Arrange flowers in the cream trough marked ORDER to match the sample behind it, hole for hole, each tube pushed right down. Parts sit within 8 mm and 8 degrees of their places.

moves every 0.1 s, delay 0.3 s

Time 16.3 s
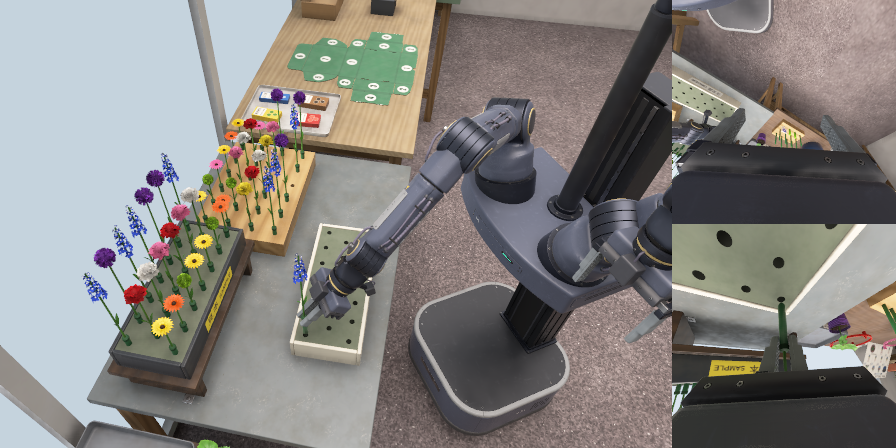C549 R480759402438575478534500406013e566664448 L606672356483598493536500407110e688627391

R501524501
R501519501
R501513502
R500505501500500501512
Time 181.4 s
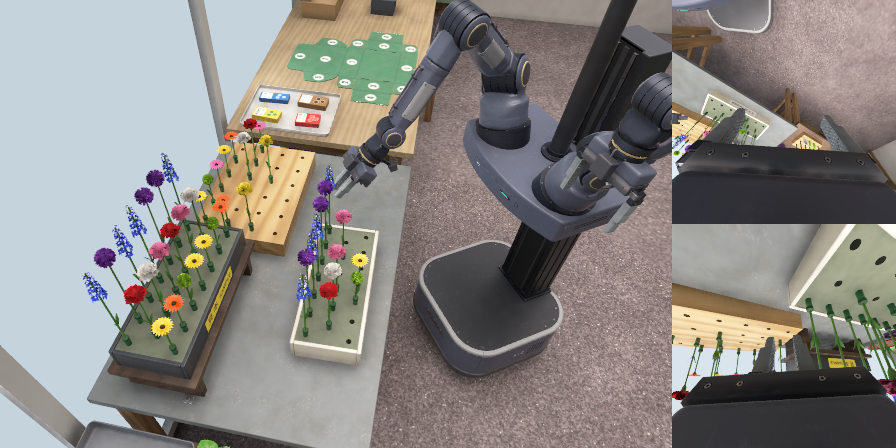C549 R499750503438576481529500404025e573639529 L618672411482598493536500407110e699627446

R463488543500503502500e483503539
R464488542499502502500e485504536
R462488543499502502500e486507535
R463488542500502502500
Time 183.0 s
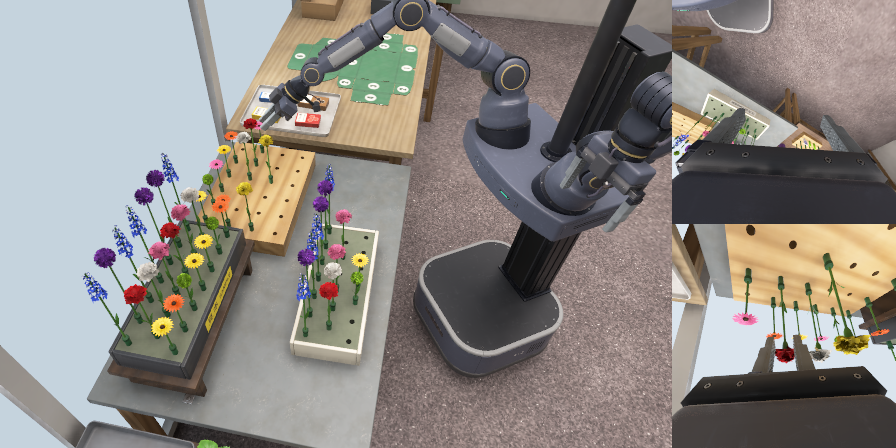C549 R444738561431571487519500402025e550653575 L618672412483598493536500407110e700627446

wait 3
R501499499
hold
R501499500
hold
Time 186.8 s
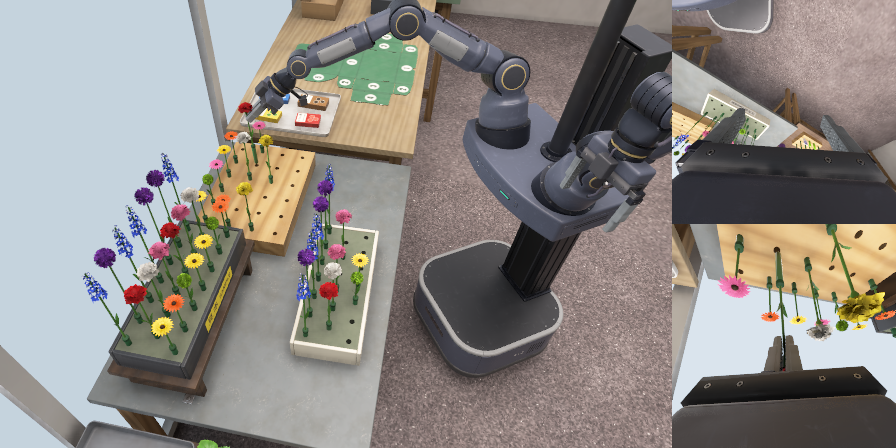C549 R435728558431571486519500402004e548656571 L618672412483598493536500407110e700627446

R535458480500493500500
R536458476500493500500
R535460473500494500500
R534461470500495500500
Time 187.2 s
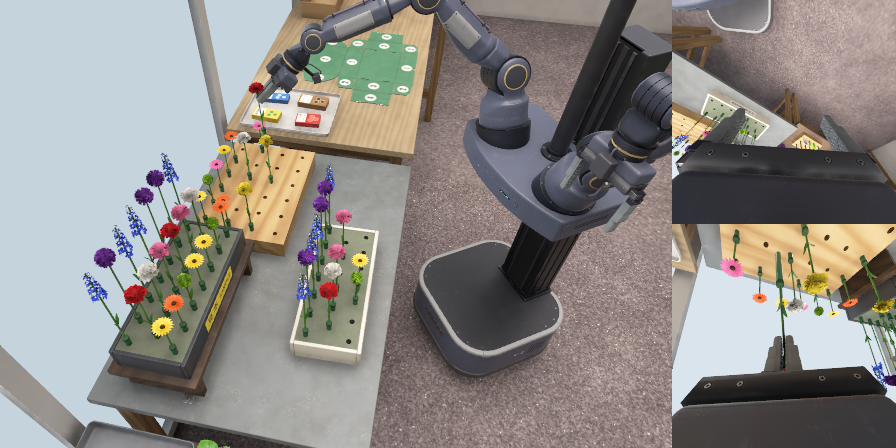C549 R447709553432571481527500404004e560639573 L618672412483598493536500407110e700627446

R531464467500495500500
R530465464500496499500
R530466461500497499500
R529468459
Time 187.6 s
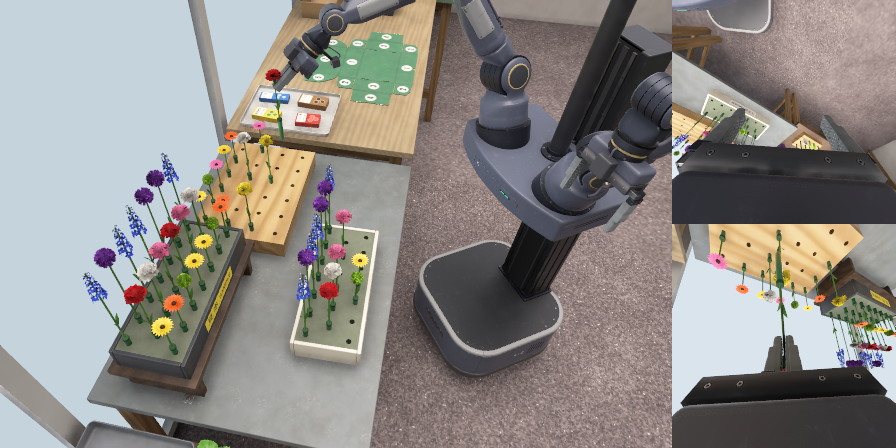C549 R461692542434570475536500407004e573627572 L618672411483598493536500407110e699626446

R528471457
R527474456
R527476455500501500500
R527479453500502500500
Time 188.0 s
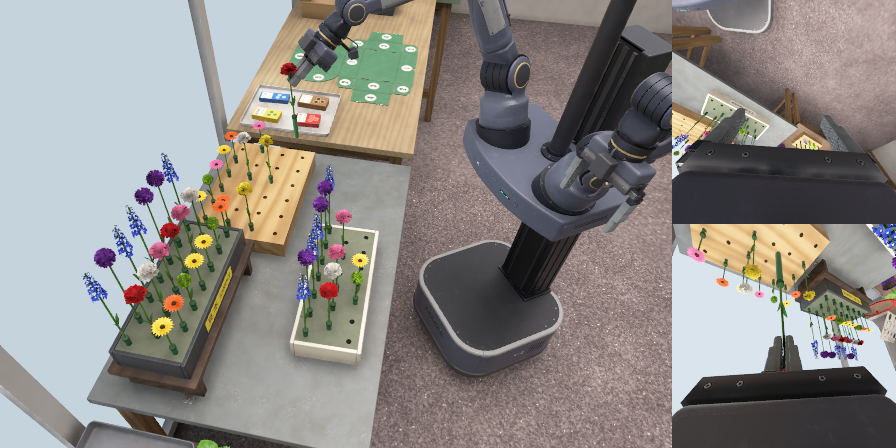C549 R474677523435571472540500408004e585620567 L618672411483598493536500407110e699626446

R526482451500503500500
R524486450500504500500
R525491448500505500500
R524496448500506501500
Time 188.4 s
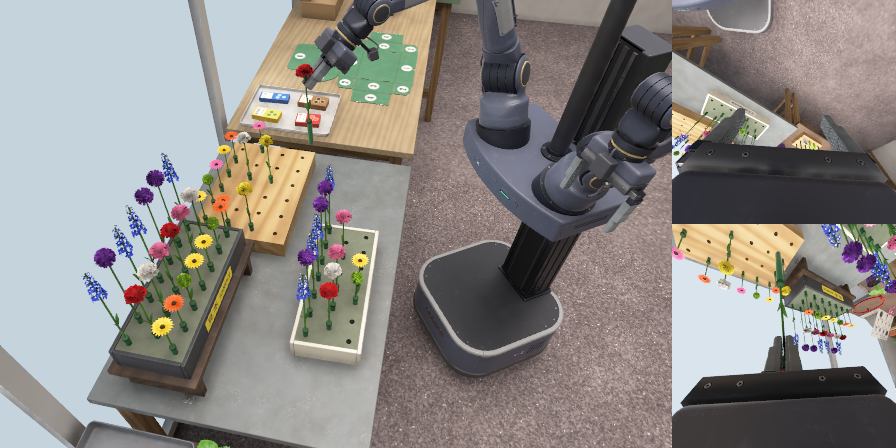C549 R484669507435571473538500408004e590618560 L618672411483598493536500407110e699626446

R523502449499507501500e513509455
R521509449499508500500e511513452
R518517451500509500500
R515525453500510500500
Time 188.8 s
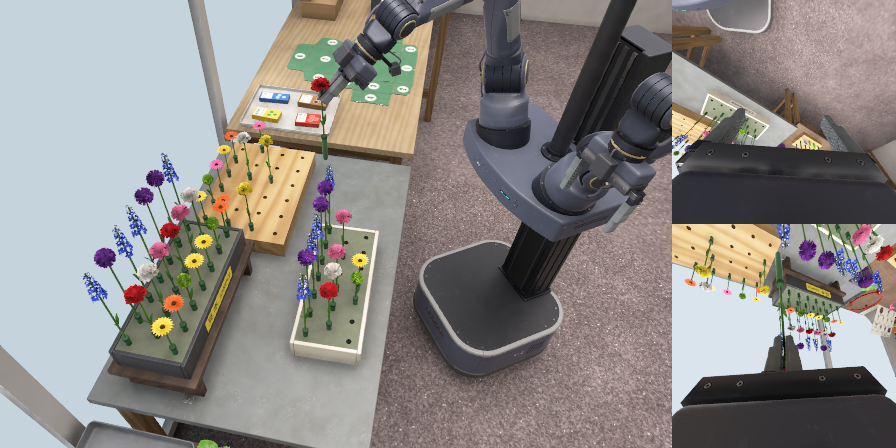C549 R493665485433571478532501405004e594618546 L618672411483598493536500407110e699626446

R512533459500511500500
R510541463500511500500
R506546472500510501500
R504550479499510501500
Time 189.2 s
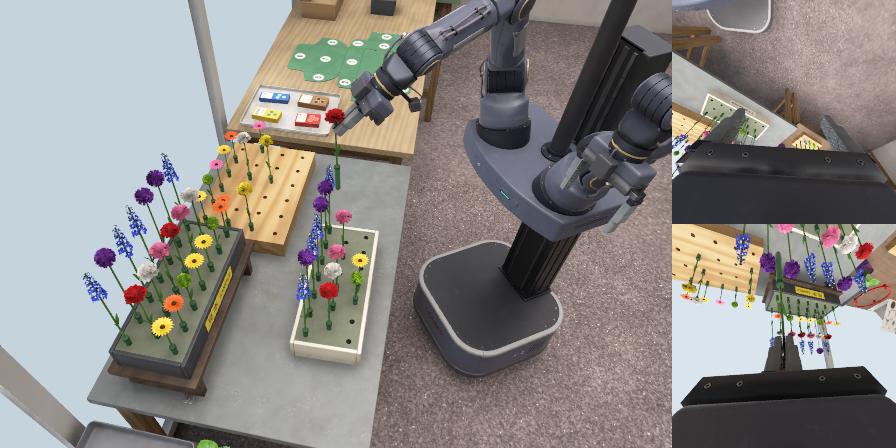C549 R500671464431571487519500402004e598625526 L618672411483598493536500407110e699626446

R501554486499510500500
R499555491500510500500
R498557497500510500500
R498556500500509500500
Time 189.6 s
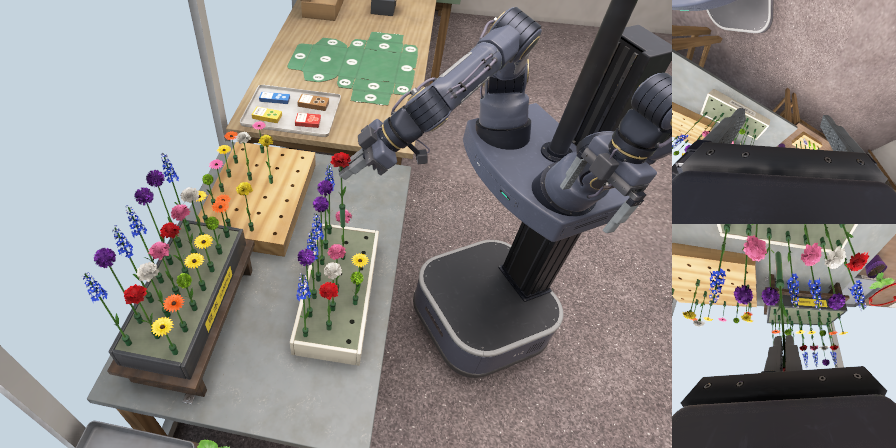C549 R503690451429571498504500400004e598639509 L618672411483598493536500407110e699627446

R498555502499508500500
R498549503499506500500
R499536503500504500500
R500522503500502500500
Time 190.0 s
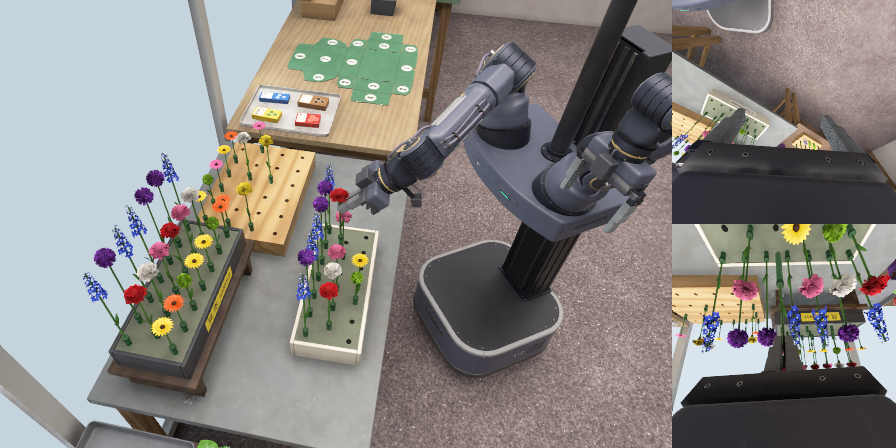C549 R502714448430571508489500401004e597653498 L618672411483598493536500407110e700627446

R501510502
hold
hold
hold
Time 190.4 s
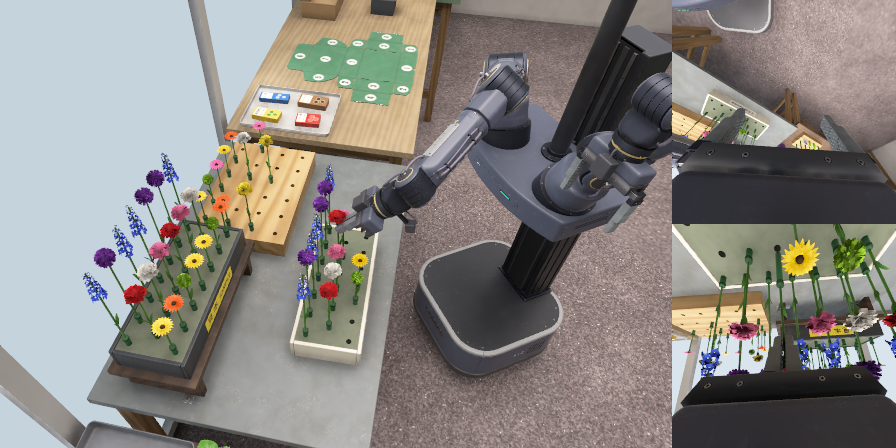C549 R502731449430571512483500402004e595663494 L618672411483598493536500407110e700627446

hold
hold
R500499502
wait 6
R502501498
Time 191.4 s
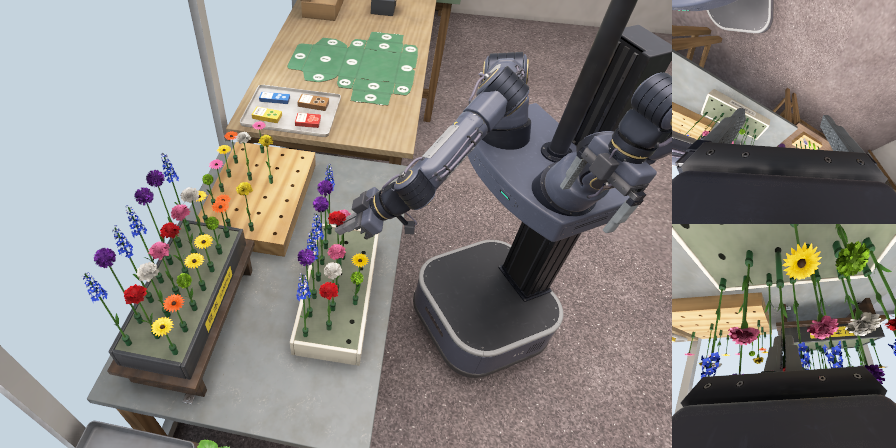C549 R502731449430571512483500401004e595663494 L618672411483598493536500407110e700627446

R503503494
R502505495
R501505499
R501508502
R501512502
R501512502
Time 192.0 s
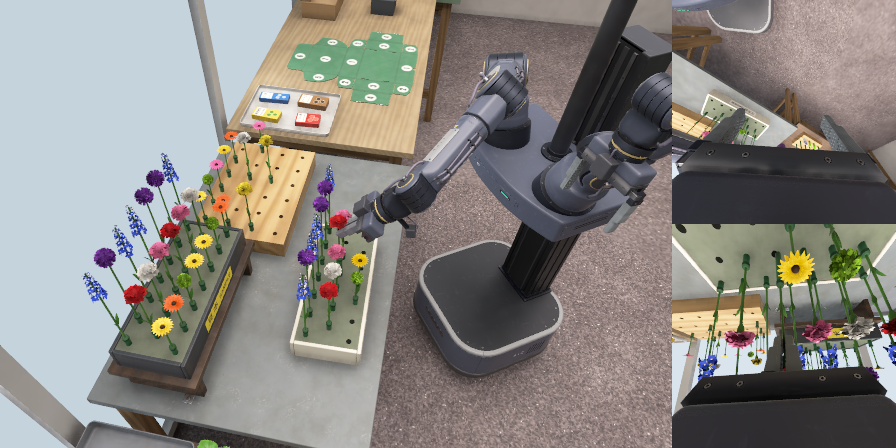C549 R502732447430571512483500401004e595665493 L618672411483598493536500407110e700627446

R500508502
hold
hold
R501496502
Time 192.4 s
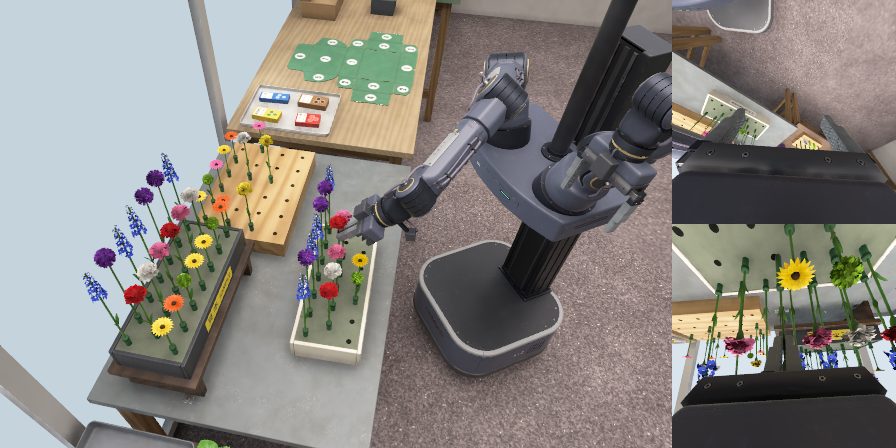C549 R502735447430570512483500401004e595666492 L618672411483598493536500407110e699626446

R501490501
R500486501
R501488502
hold
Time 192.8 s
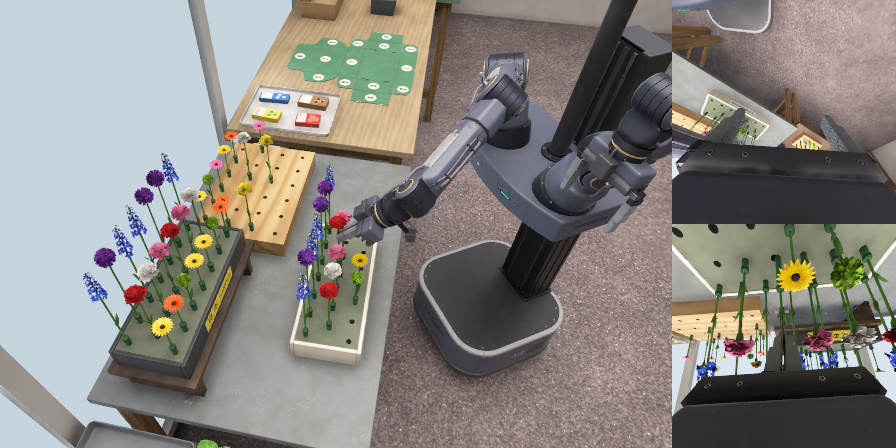C549 R502735447430570512483500401004e595666492 L618672411483598493536500407110e699626446

R501497501
hold
hold
hold
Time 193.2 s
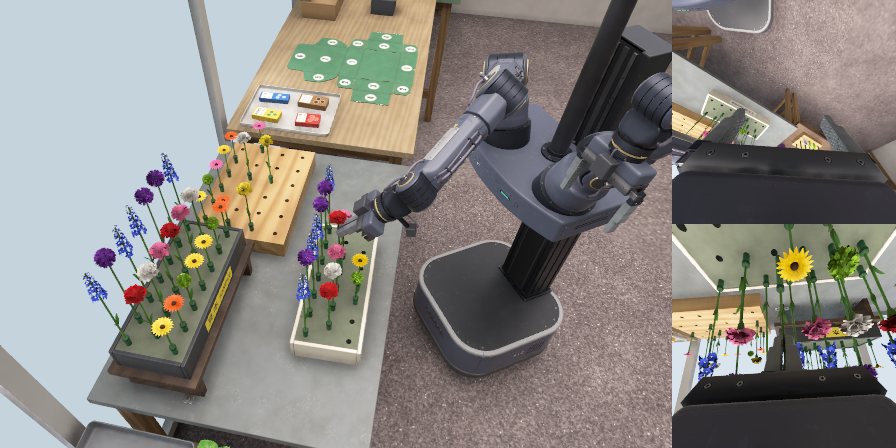C549 R502731447430571512483500401004e595664493 L618672411483598493536500407110e700627446

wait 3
R501501503
R502503504499500501500
R501506503
R501508502
R500510502
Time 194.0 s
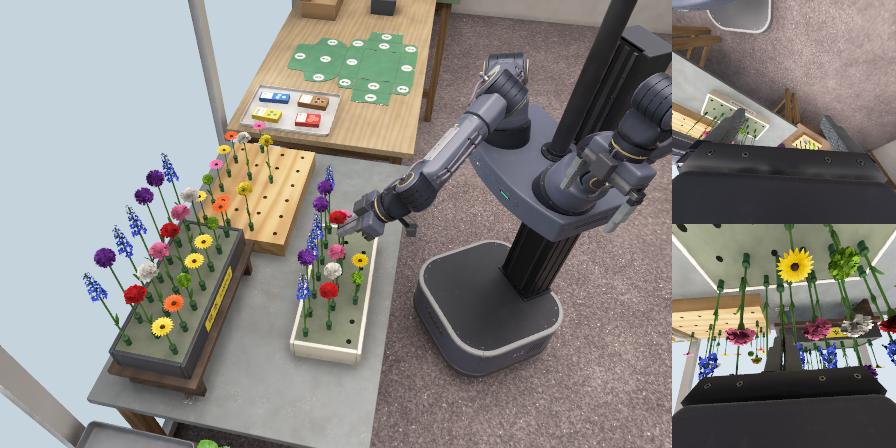C549 R502731447430571512483500401004e595664493 L618672411483598493536500407110e700627446

R501510502
R501507502
hold
hold
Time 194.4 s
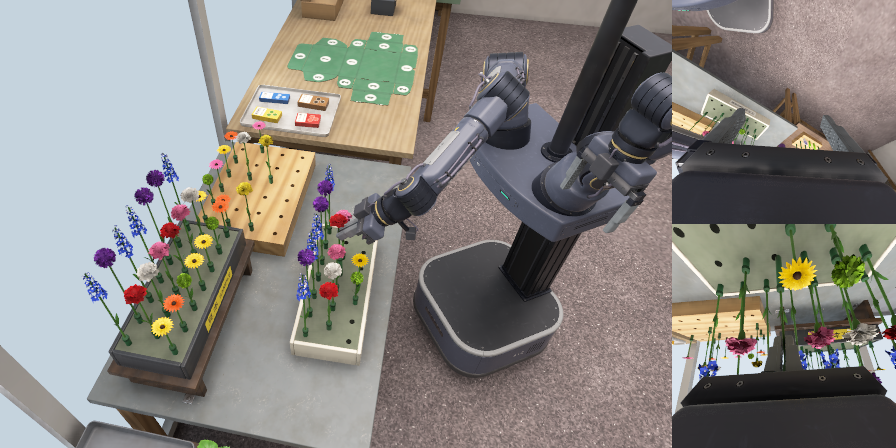C549 R502735447430570512483499401004e596665492 L618672411483598493536500407110e700627446

hold
R501496502
R501489502
R501486501500500500500
R501488501
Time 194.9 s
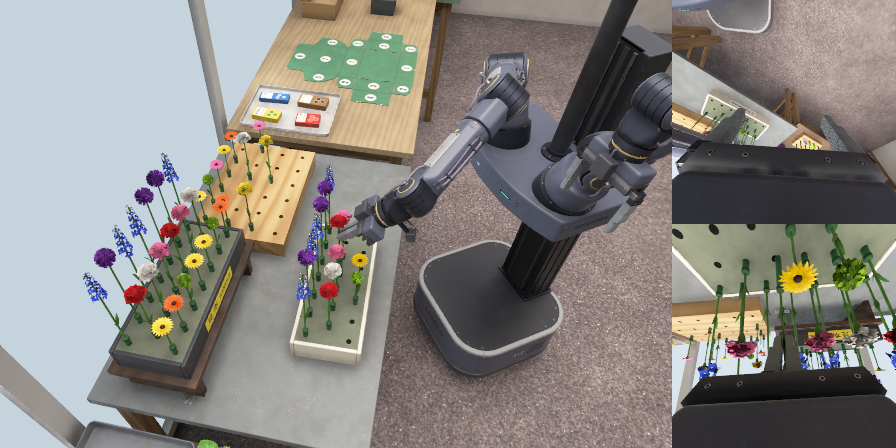C549 R502735447429570511483499401004e596666492 L618672411483598493536500407110e699626446

R501493501
hold
hold
hold
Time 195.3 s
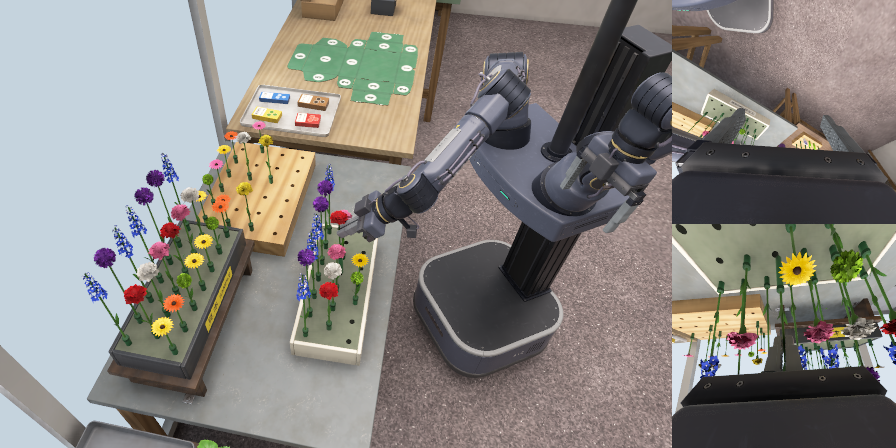C549 R503732447430570512483499401004e596664493 L618672411483598493536500407110e699627446

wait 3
R501501500499500501500
R502503498
R502506498499500501500
R501508500
R500511502
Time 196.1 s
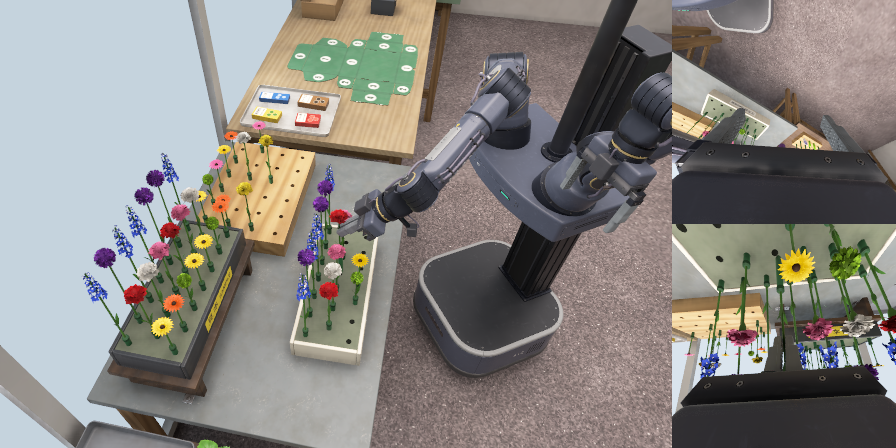C549 R503731447429570512483499402004e596663493 L618672411483598493536500407110e700627446

R500511502
R500507501
R501504501
hold
